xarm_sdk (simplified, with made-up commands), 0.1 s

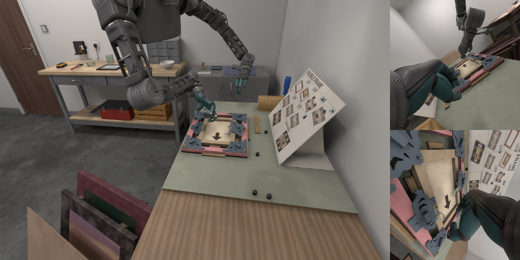R 283 -80 928, 13 -78 -62, 93 32 -20, 17, tips 17 24 107, 17 69 108, 6 43 74, -10 40 66. L 347 261 957, 5 -40 -92, -12 91 -40, 18, tips 15 -30 125, 23 -63 125, 7 -63 125, -10 -40 66. Base. Camera 646 -840 1392, -41 75 -52, 89 45 -5
right.set_servo_cartesian([283.3, -80.5, 928.1, -162.1, 49.6, 122.7])
right.set_gripper_position(150)
right.move_thumb(17.1, 24.3, 106.8)
right.move_index(17.1, 69.2, 107.8)
right.move_middle(6.2, 43.2, 74.1)
right.move_ring(-9.8, 39.9, 66.0)
left.set_servo_cartesian([346.9, 261.3, 956.9, -156.3, -0.1, -172.7])
left.set_gripper_position(155)
left.move_thumb(15.0, -30.5, 124.8)
left.move_index(23.5, -62.9, 125.4)
left.move_middle(6.6, -63.0, 125.3)
left.move_ring(-9.9, -39.7, 66.2)
base.move(0.0, 0.0, 0.0)

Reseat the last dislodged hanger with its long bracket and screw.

right.set_servo_cartesian([294.4, -78.2, 931.7, -166.4, 45.3, 112.4])
right.set_gripper_position(153)
right.move_thumb(17.1, 24.7, 107.2)
right.move_middle(6.2, 43.2, 74.2)
right.move_ring(-9.9, 40.3, 65.2)
left.set_servo_cartesian([346.7, 261.1, 956.6, -156.3, -0.1, -172.7])
left.set_gripper_position(154)
left.move_thumb(15.1, -31.1, 124.3)
left.move_index(23.5, -63.0, 125.4)
left.move_middle(6.6, -63.1, 125.3)
left.move_ring(-9.9, -39.8, 65.7)
base.move(0.0, 0.2, 0.0)
